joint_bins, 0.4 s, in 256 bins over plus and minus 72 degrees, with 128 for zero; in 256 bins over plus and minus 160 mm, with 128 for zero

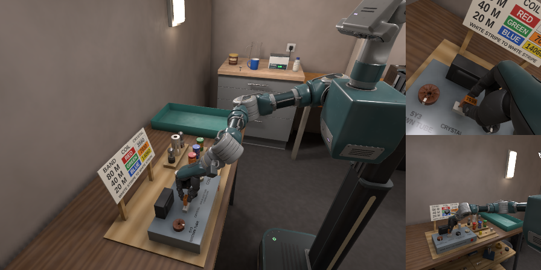R joints 75 -7 -85 80 33 -84 95, 548 257 119, 7 20 -98, 100 -8 5, 1, tips 16 35 125, 17 57 127, 6 45 65, -10 42 58, -22 41 52. Torso joints 671. Base. Camera 397 721 668, 17 -83 -54, -98 -20 0

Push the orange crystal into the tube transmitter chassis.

128 126 127 126 126 125 131 0 128 128 128 128 128 128 128 128 128 128 128 128 128 128 128 128 128 128 128
